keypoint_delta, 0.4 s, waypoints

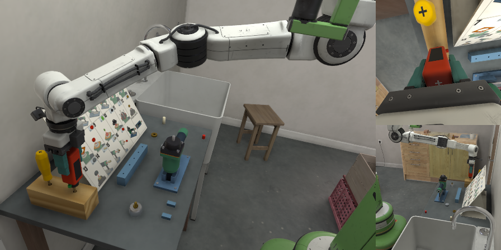R -276 479 513, 0 100 0, 23 0 97, 47. Base. Camera 657, 6 52 85, 99 -11 0

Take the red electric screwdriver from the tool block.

R500486500503499516495499484 B500500500
